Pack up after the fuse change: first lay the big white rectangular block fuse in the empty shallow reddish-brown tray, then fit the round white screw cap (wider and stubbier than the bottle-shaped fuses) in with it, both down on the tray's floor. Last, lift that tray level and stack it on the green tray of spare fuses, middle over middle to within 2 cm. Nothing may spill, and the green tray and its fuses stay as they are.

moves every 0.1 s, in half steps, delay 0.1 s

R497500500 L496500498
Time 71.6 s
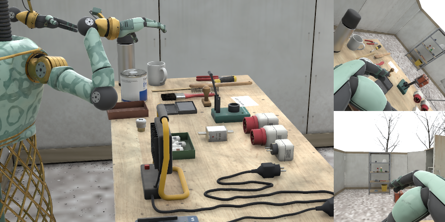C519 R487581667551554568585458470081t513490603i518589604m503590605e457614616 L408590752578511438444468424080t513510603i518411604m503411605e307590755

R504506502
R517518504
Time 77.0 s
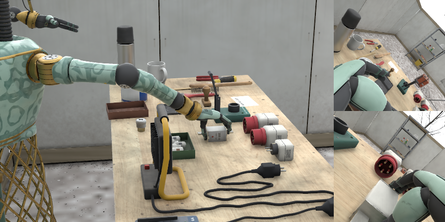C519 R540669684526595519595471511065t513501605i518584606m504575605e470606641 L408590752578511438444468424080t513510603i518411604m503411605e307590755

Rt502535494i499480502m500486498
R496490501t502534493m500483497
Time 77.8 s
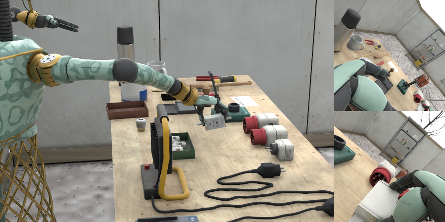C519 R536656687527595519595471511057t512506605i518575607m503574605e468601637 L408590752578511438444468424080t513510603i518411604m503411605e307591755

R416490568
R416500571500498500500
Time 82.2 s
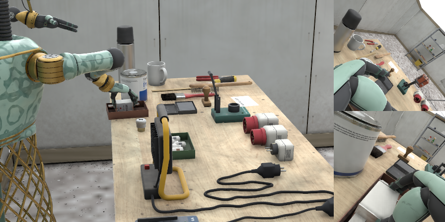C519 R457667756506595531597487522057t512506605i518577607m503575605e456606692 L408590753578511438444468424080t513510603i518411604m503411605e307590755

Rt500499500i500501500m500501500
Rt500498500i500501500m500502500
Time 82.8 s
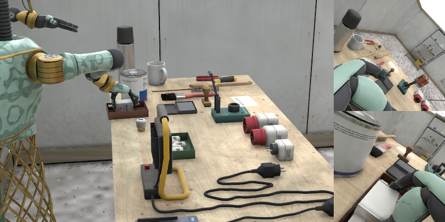C519 R458667756506595531597487522067t512500605i518581607m503579605e456607692 L408590753578511438444468424080t513510603i518411604m503411605e307590755

Rt500495499i499509497
Rt500501500i500506498
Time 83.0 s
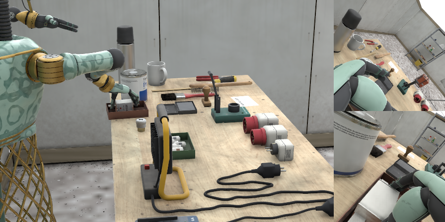C519 R457667756506595531597487522080t512492604i517585605m503584605e456607692 L408590753578511438444468424080t513510603i518411604m503411605e307590755

R500496497i501502499
R500480497
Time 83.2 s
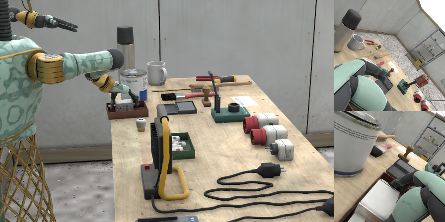C519 R457667756506595531597487522081t512493604i517589604m503585605e456607692 L408590753578511438444468424080t513510603i518411604m503411605e307590755

R502462493
R507444481501500502500i500501500
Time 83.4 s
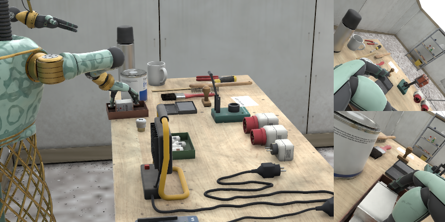C519 R457664756506595531597487522079t512494604i518586605m503585605e456605692 L408590753578511438444468424080t513510603i518411604m503411605e307590755

R512438463504500505500i500499500
R527458434505502506500
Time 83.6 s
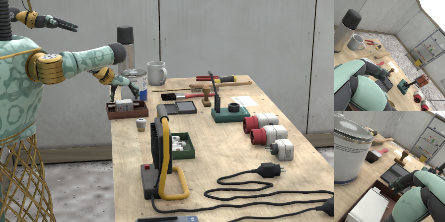C519 R458658754505595532597488522079t512494604i518586605m503585605e458601689 L408590753578511438443468424080t513510603i518411604m503411605e307590755

R537486409507502508500
R540500401505502509500e546504401
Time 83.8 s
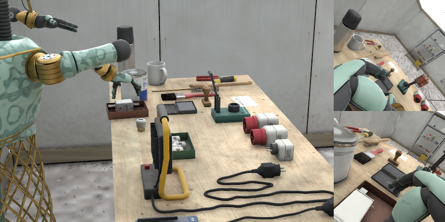C519 R461654746503594534597490521079t512494604i518585605m503585605e463598682 L408590753578511438443468424080t513510603i518411604m503411605e307590755

R541506398505500509500
R541508398505500509500
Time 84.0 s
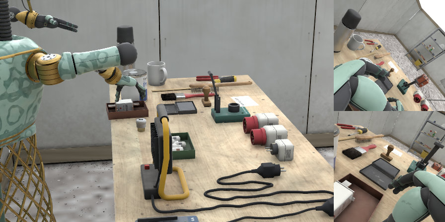C519 R466654735499593537598493520079t512494604i518585605m503585605e468598671 L408590753577511438443468424080t513510603i518411604m503411605e307590755

R538506400505502509500
R533506407505502509500
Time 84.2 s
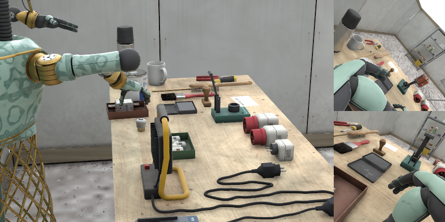C519 R470655724496592539598496520079t512494604i518585605m503585605e471599657 L408590753577511438443468424080t513510603i518411604m503411605e307590755

R529506418504502507500
R524504439501502504500
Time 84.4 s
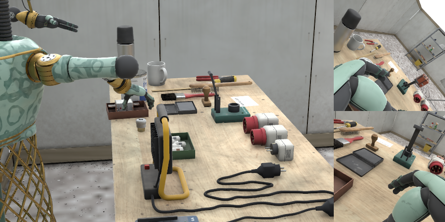C519 R473655714493591541598499520079t512494604i518585605m503585605e470600643 L408590753578511438443468424080t513510603i518411604m503411605e307590755

R515502460
R506502479500500500500
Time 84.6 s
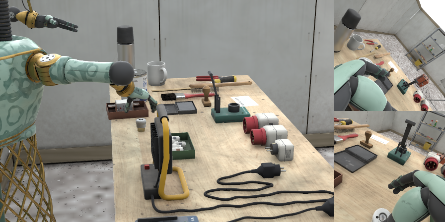C519 R476656708492590542598500519079t512494604i518585605m503585605e467602633 L408590752578511438443468424080t513510603i518411604m503411605e307590755

hold
hold
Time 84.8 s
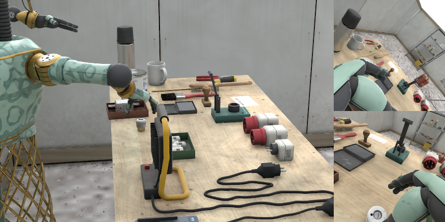C519 R476656706492590542598500519079t512494604i518585605m503585605e466603630 L408590752578511438444468424080t513510603i518411604m503411605e307590755

hold
hold
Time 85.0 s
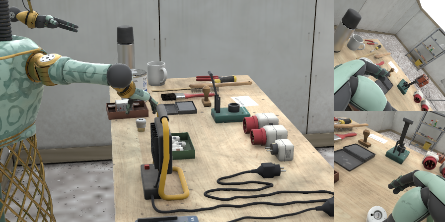C519 R476656707492591542598500519079t512494604i518585605m503585605e466603630 L408590753578511438444468424080t513510603i518411604m503411605e307590755

hold
R500512500t500510500i500491500m500492500
R498524501t500513500i500488500m500488500
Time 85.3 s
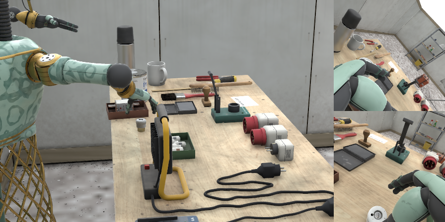C519 R476656707492591542598500519079t512494604i518585605m503585605e466603630 L408590753578511438444468424080t513510603i518411604m503411605e307590755

R498534501t500507500i500495500m500497500
R498538501t500509500i500495500m500497500
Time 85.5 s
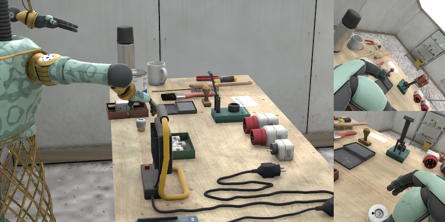C519 R476659707492590542598500519063t513502605i518576606m503578605e467603631 L408590753578511438444468424080t513510603i518411604m503411605e307590755

R497532500t500502500i500497500m500496500
R497522497t501510500i500495500m500496500
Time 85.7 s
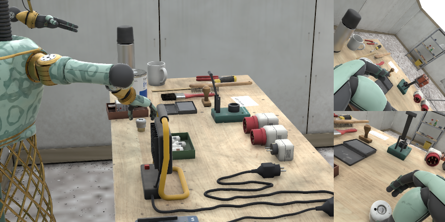C519 R476663707492591542598500519058t513505605i518575606m503577605e467604633 L408590753578511438444468424080t513510603i518411604m503411605e307590755

R497512497t501520497i500488499m500493499
Rt500498500i500500499m500499500
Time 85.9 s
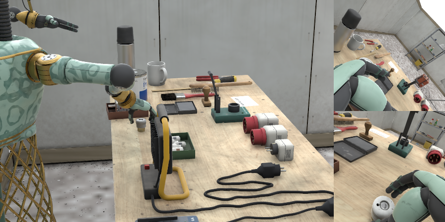C519 R476666707492591542598500519052t513509605i518572606m503574605e468605634 L408590753578511438444468424080t513510603i518411604m503411605e307590755

Ri500504500
Rt499488500
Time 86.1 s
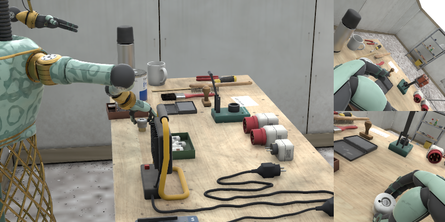C519 R476666707492591542598500519038t513518604i518566605m503571605e468605634 L408590753578511438444468424080t513510603i518411604m503411605e307590755

Rt500495500
hold
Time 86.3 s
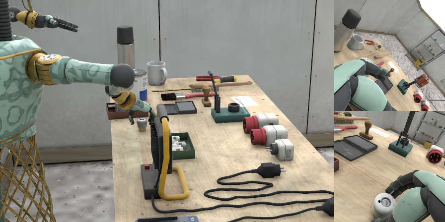C519 R476666707492591542598500519051t513508604i518572605m503572605e468605634 L408590753578511438444468424080t513510603i518411604m503411605e307590755

hold
R497498500
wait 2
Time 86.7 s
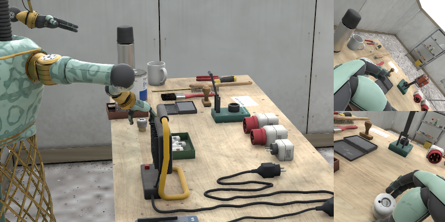C519 R476666707492591542598500519053t513507604i518572605m503572605e468605634 L408590753578511438444468424080t513510603i518411604m503411605e307590755

hold
Rt500505500i500495500m500495500
hold
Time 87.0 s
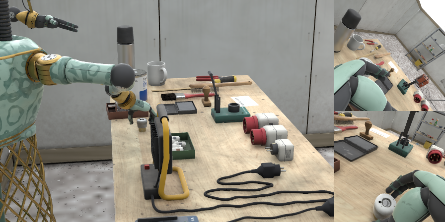C519 R476666707492591542598500519053t513507604i518572605m503572605e468605635 L408590753578511438444468424080t513510603i518411604m503411605e307590755

R499500498t500505500i500495500m500495500
Rt500504500i500495500m500495500
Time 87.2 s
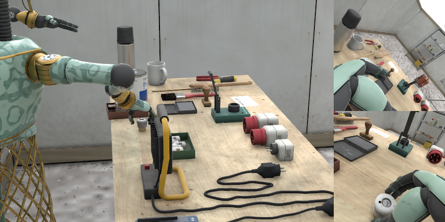C519 R476666707492591542598500519045t513510605i518568605m503568605e468605635 L408590753578511438444468424080t513510603i518411604m503411605e307590755

Rt500504500i500495500m500495500
Rt500504500i500495500m500495500
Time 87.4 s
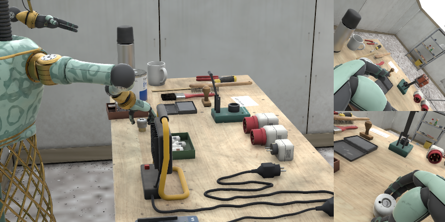C519 R476666707492591542598500519040t513513605i518565606m503565605e468605635 L408590753578511438444468424080t513510603i518411604m503411605e307590755

Rt500504500i500495500m500495500
Rt500504500i500494500m500495500
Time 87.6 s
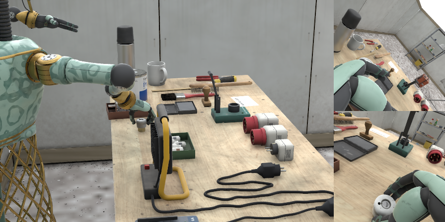C519 R476666707492591542598500519035t513515605i518562606m503562605e468605635 L408590753578511438444468424080t513510603i518411604m503411605e307590755

Rt500499500i500499500m500495500
Rt500505499i500497499m500499499
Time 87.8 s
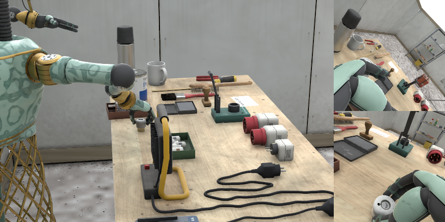C519 R476666707492591542598500519033t513515605i518560606m503560606e468605635 L408590753578511438444468424080t513510603i518411604m503411605e307590755

Rt500511498i500494499m500499499
Rt501516497i500492498m501497499
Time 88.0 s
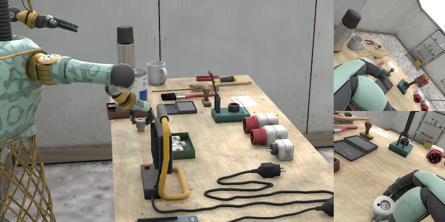C519 R476666707492591542598500519032t513515604i518560605m503560605e468605635 L408590753578511438444468424080t513510603i518411604m503411605e307590755

R499494498t501514497m501496499
R497486500t501514497i499490497m500494498
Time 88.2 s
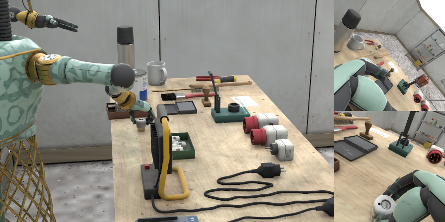C519 R476666707492591542598500519031t513517604i518560605m503561605e468605635 L408590753578511438444468424080t513510603i518411604m503411605e307590755

R497472500i499490498
R498454501
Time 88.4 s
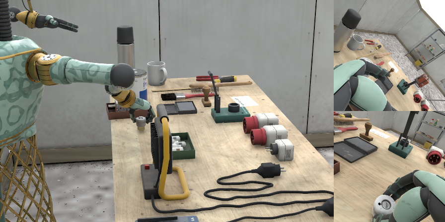C519 R476664708492591542598500519030t513517604i518559605m503560605e468604634 L408590753578511438444468424080t513510603i518411604m503411605e307590755

R496446517
R489448542
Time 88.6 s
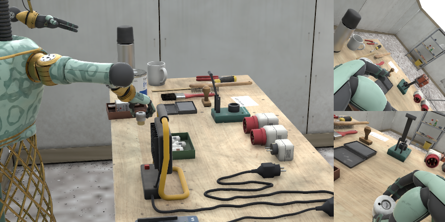C519 R476658708492591542598500519030t513517604i518559605m503560605e467603633 L408590753578511438444468424080t513510603i518411604m503411605e307590755

R484462567e518478575
R482484585
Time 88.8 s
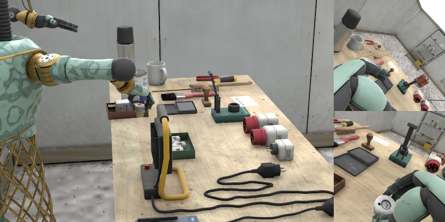C519 R475653714492591542598500519030t513517604i518559605m503560605e468600637 L408590752578511438444468424080t513510603i518411604m503411605e307590755

R480502592
R479506591
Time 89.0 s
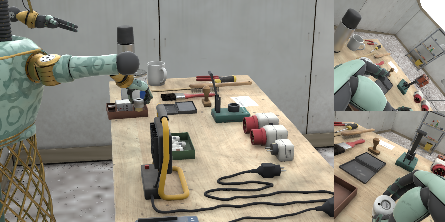C519 R473652724492591541598500519030t513517604i518559605m503560605e470598647 L408590753578511438444468424080t513510603i518411604m503411605e307590755

R479504585
R481504575
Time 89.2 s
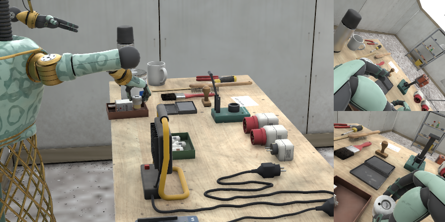C519 R471653735492591541598500519030t513517604i518559605m503560605e470597659 L408590753578511438444468424080t513510603i518411604m503411605e307590755

R485502559
R492502539
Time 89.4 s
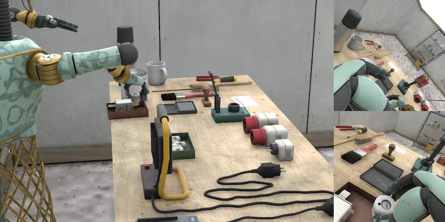C519 R469654743492591541598500519030t513517604i518559605m503560605e468597668 L408590753578511438444468424080t513510603i518411604m503411605e307590755

R496502522
R498500507501500502500
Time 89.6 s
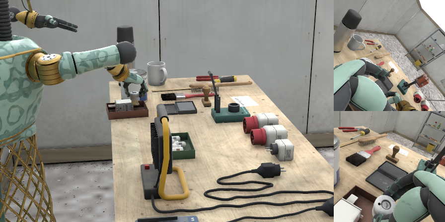C519 R469654747492591541598500519030t513517604i518559605m503560605e467597673 L408590753578511438444468424080t513510603i518411604m503411605e307590755

hold
R502500496
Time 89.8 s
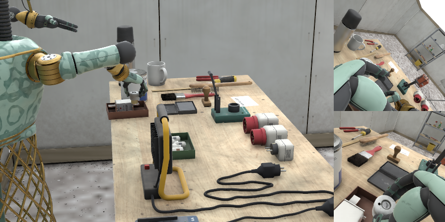C519 R468654748492591541598500519030t513517604i518559605m503560605e466597674 L408590753578511438444468424080t513510603i518411604m503411605e307590755

hold
R503506497
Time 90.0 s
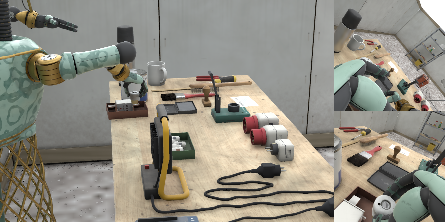C519 R469654748492591542598500519030t513517604i518559605m503560605e466597674 L408590753578511438444468424080t513510603i518411604m503411605e307590755

R507514496498500501500
R509526495496500501500
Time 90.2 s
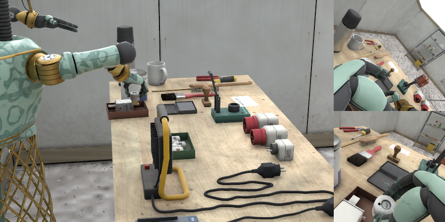C519 R469655748491591542598500519030t513517604i518559605m503560605e466598674 L408590753578511438444468424080t513510603i518411604m503411605e307590755

R506536495496500501500
R502538496497500503500
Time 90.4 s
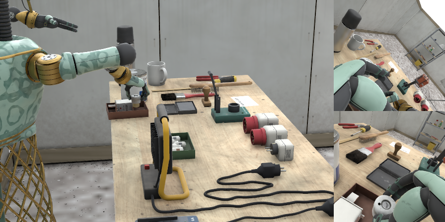C519 R470658748491591540598501519030t513517604i518559605m503560605e466599675 L408590753578511438444468424080t513510603i518411604m503411605e307590755

R500532497
R500524497e498522507
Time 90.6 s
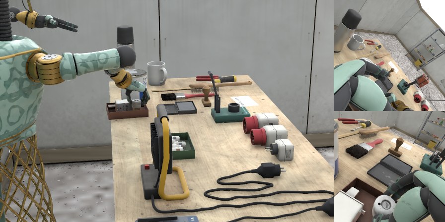C519 R470662748490592539598503519030t513517604i518559605m503560605e466601676 L408590753578511438444468424080t513510603i518411604m503411605e307590755

R499518496
R499510496
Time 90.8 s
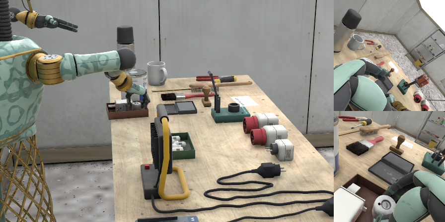C519 R470665748490592539598503519030t513517604i518559605m503560605e466603676 L408590753578511438444468424080t513510603i518411604m503411605e307590755

R500504497
hold
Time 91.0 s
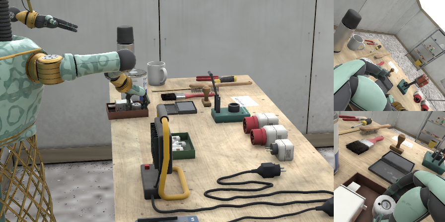C519 R470665748490592539598502519030t513517604i518559605m503560605e466604676 L408590753578511438444468424080t513510603i518411604m503411605e307590755

hold
hold
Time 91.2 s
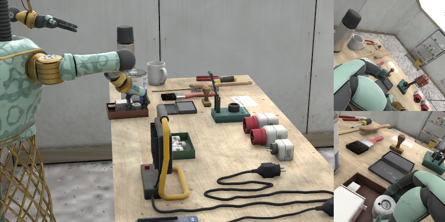C519 R470665748490592539598502519030t513517604i518559605m503560605e466604676 L408590753578511438444468424080t513510603i518411604m503411605e307590755

Rt501507499i500495499m500497500
Rt500501500i500501500m500500501
Rt500499500i500502500m500502500
Rt500498500i500503500m500503500
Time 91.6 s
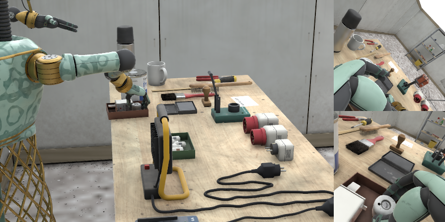C519 R470666748490592539598502519031t513516604i518560605m503560605e466604676 L408590753578511438444468424080t513510603i518411604m503411605e307590755

Rt500497500i500504500m500504500
Rt500495500i500506500m500505500
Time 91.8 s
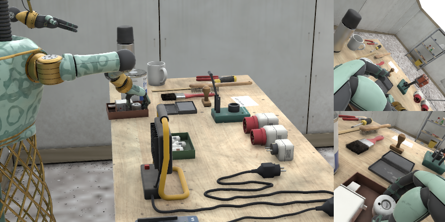C519 R470666748490592539598503519034t513515604i518561605m503562605e466604676 L408590753578511438444468424080t513510603i518411604m503411605e307590755

Rt500497500
Rt500499500m501503500
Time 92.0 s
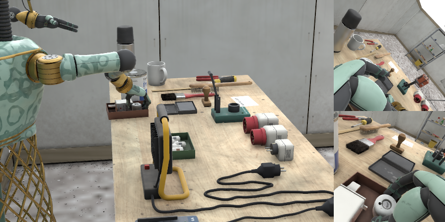C519 R470666748490592539598503519039t513512604i518564606m503564605e466604676 L408590753578511438444468424080t513510603i518411604m503411605e307590755

hold
R499500496
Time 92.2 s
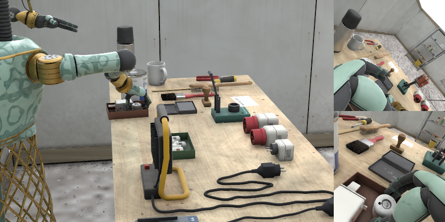C519 R470666748490592539598503519043t513511604i518567605m503567605e466604676 L408590753578511438444468424080t513510603i518411604m503411605e307590755

R499490496
R500474497
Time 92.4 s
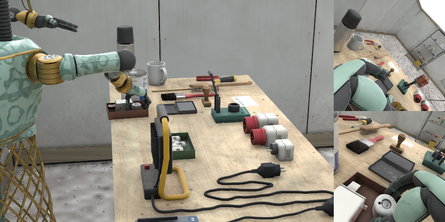C519 R470666748490592539598503519043t513511604i518567605m504567605e466604676 L408590753578511438444468424080t513510603i518411604m503411605e307590755

R500466497500506503500
R499468496500516506500
